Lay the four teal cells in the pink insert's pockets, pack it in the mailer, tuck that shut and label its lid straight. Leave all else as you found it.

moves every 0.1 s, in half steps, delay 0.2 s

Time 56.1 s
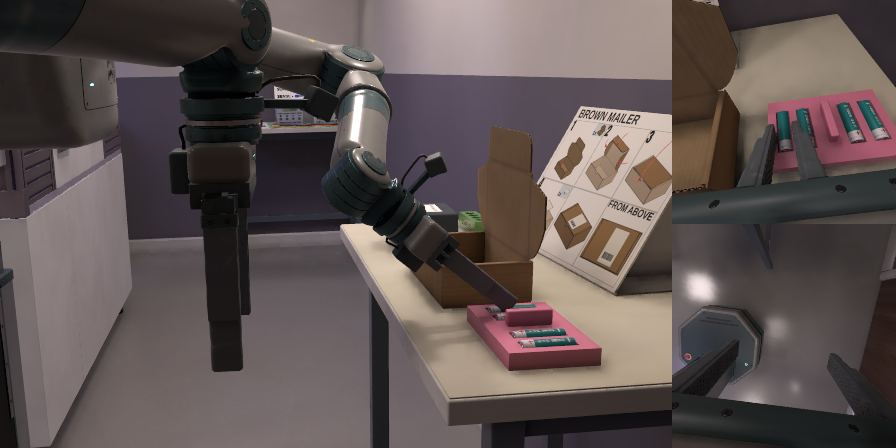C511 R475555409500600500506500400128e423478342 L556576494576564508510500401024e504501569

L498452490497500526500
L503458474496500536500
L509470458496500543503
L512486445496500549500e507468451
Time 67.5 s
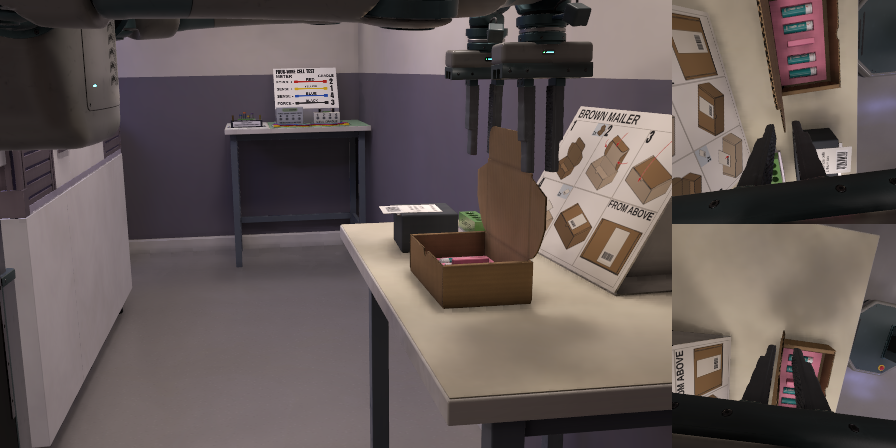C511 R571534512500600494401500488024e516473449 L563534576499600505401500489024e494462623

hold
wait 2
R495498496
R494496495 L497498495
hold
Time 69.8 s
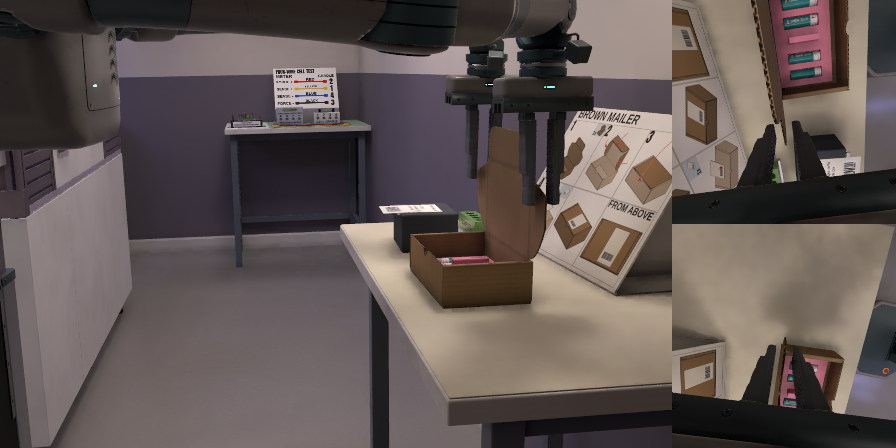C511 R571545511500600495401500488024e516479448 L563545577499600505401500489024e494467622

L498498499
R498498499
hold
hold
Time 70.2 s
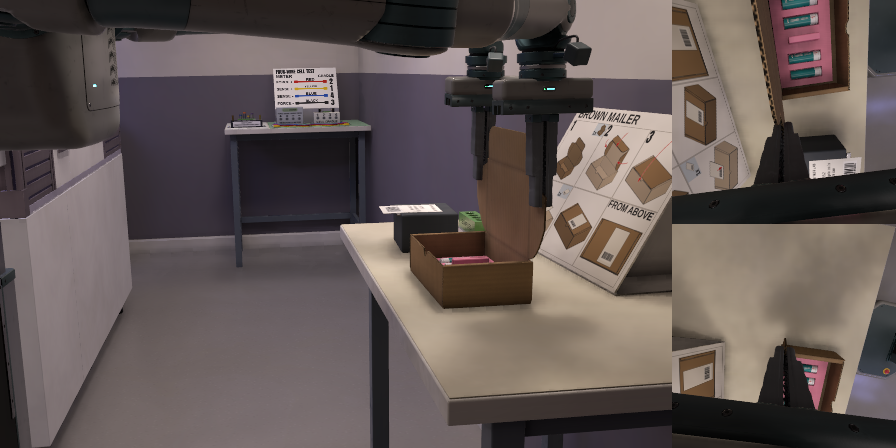C511 R571545511501600495401500488002e516479448 L563545577499600505401500489002e494468622

R496498499500504500500 L496498499500498500500
R494498498500508500500 L494498498500492500500
R490498500501518498500 L490498497501482498500
R486498499501528498500 L485498496500472497500
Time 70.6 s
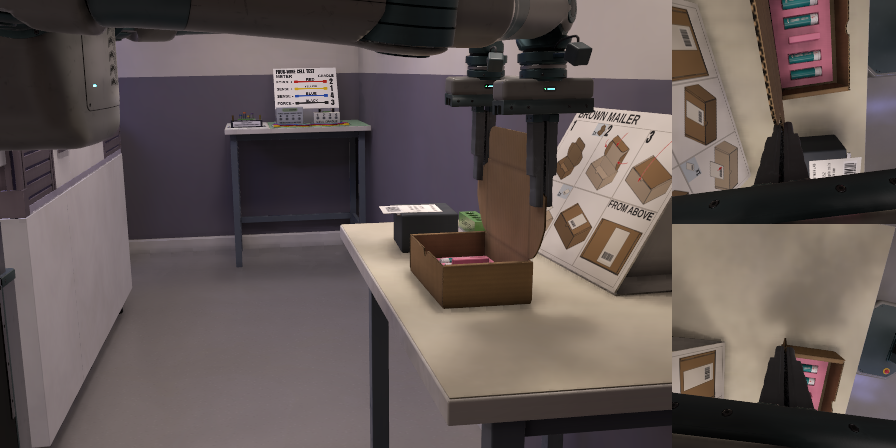C511 R571545511500600495401500489002e516480448 L563545577499600505401500488002e494468623

R483498499501540496500 L482498493500460497500
R480498499501546496500 L481498492500454497500
R477500499501550496500 L479498491500450497500
R476500501504552495500 L479500491499448494500
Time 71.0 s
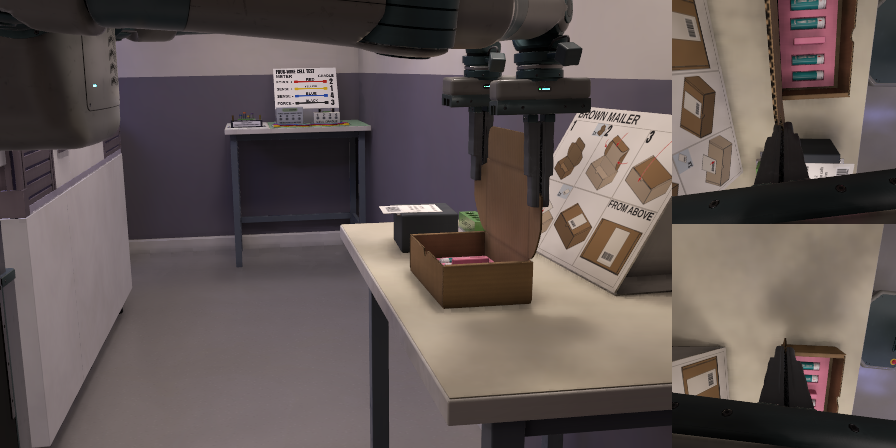C511 R570545511501600495400501504002e516480446 L562545576500600505404501473002e493467624

R475500502504552495500 L478500489499448494500e496500507
R476500504504552493500e498516490 L479500488498448493500e494498508
R476502504505552494500e498520490 L477500487498448493500
R476502507505552491500 L477502487498446490500
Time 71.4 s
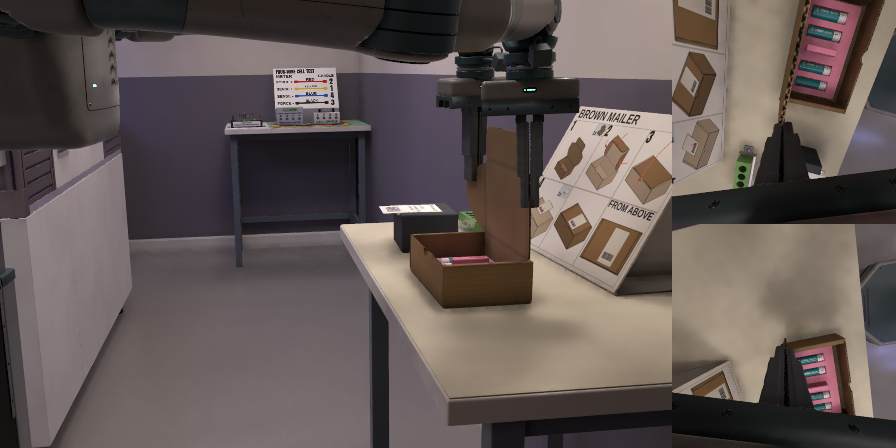C511 R566546511503600495405504530002e516481443 L559545575502600505414504449002e492467626

R476502507506552492500 L479502485498448490500
R476502507508552491500 L479502485496448489500
R478504508508552491500 L480504483495448491500
R478504508509550489500 L480504483493448489500
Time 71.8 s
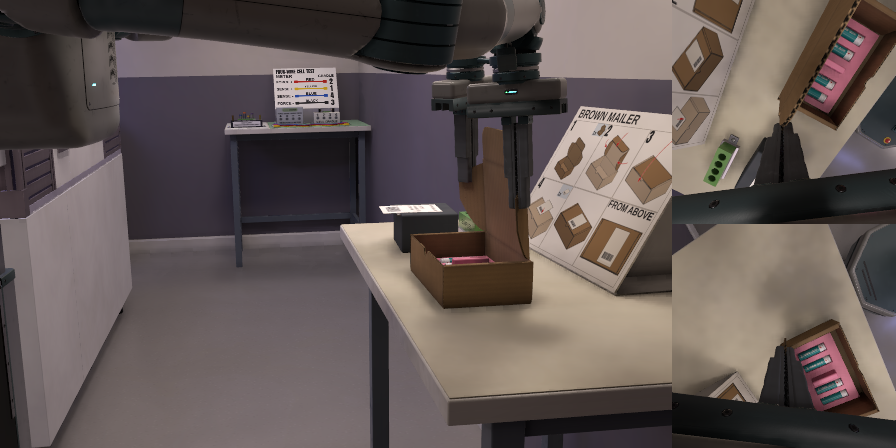C511 R563546512506600496417507555002e515484441 L556546574505600505432507427002e490467629

R477504509509550489500 L480504483493448489500
R478506511509550489500 L481504482495450488500
R478506511512550489500 L483504483492450488500
R480506512512550489500 L484506482492450488500
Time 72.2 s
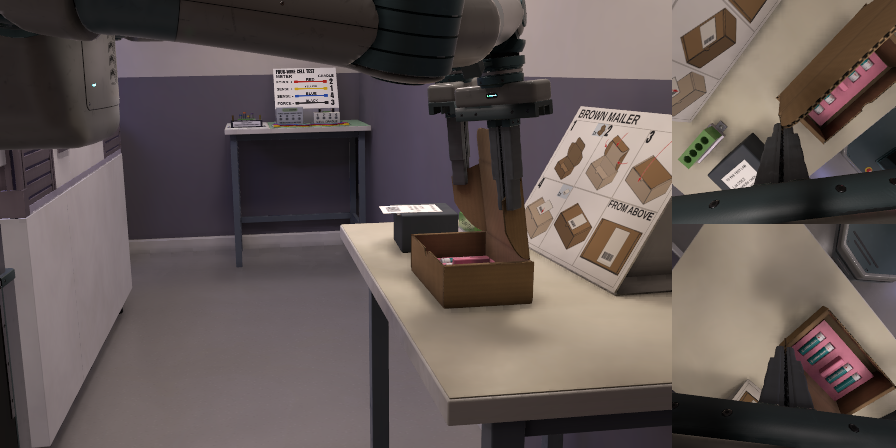C511 R560547513511599498435509575002e515487438 L553547571510599504455508411002e488468631

R480506512513550487500 L484506482490450487500
R481506510513550487500 L484506482490450487500
R480508512514548486500 L484506482490450484500e495510506
R481508510516546484500 L484508482488452483500
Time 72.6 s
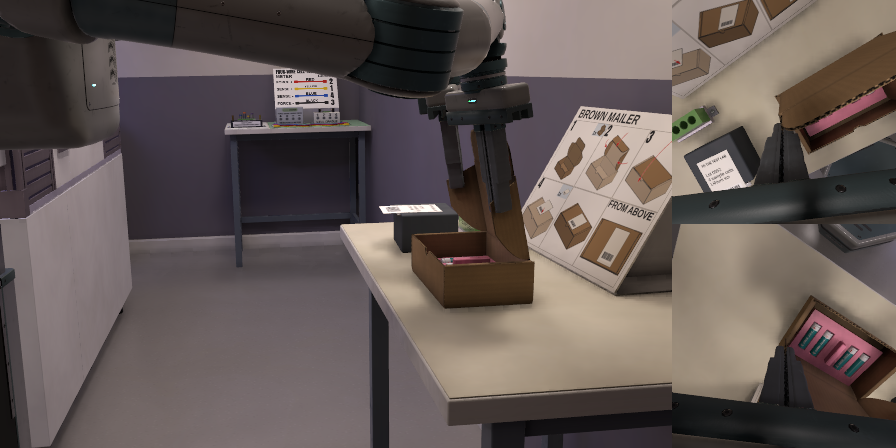C511 R557548515518598500461507592002e514490436 L551548569518598503483507402002e487470633

R480512509517542480500 L483510483489456478500
R479514506515534476500 L480514486490464474500
R479516503513524475500 L479514488494476472500
R479516501509514474500 L481516492499486473500
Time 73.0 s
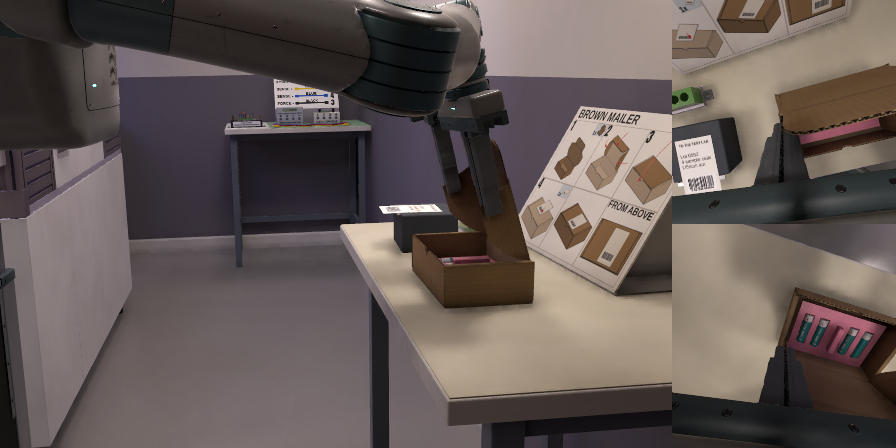C511 R555549517527596503481503598002e512495434 L549549566527596503505502400002e485472635

R481516498508506475500 L481514495499492476500
R484516497505502475500 L484514497501496477500
R485516496503500477500 L484514497502498478500
R485516496503500477500 L486514499502498478500
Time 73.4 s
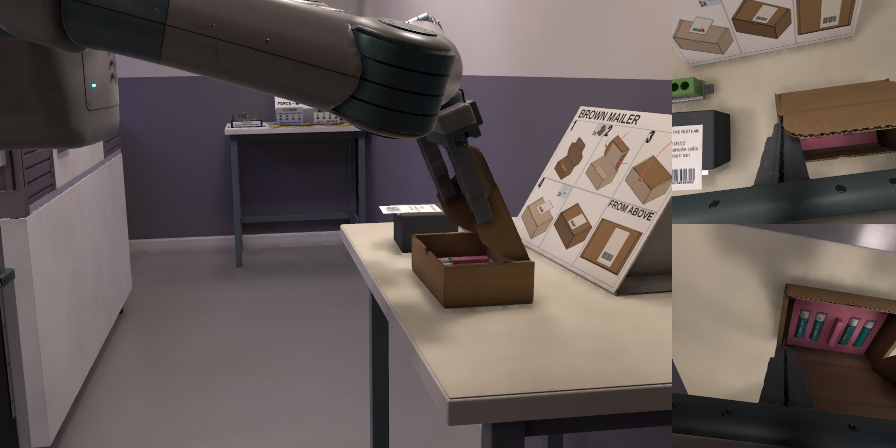C511 R552552518540591505489500599002e511500431 L547552565541591505513499401002e483476638

R485516496503500477500 L486514499502498478500
R485516496503500477500 L487514497502500478500e494524501
R488516495503500477500 L487514497504500480500
R488516495503500477500 L487516497504500480500
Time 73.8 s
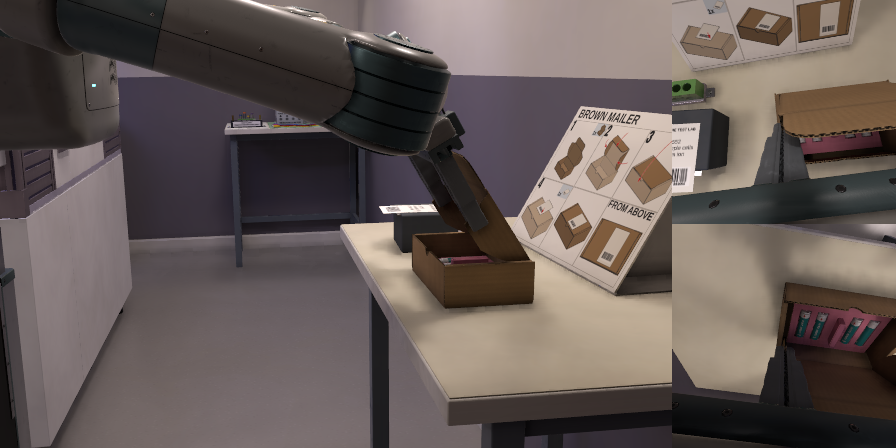C511 R551554517552585506489500599002e509503429 L545554565552585506513499401002e481480639

R488516495503500477500 L488516498502498478500
R488516495503500477500 L488516498502498478500
R490516497503500477500 L488516498502498478500
R490516497505500478500 L488516498502498478500
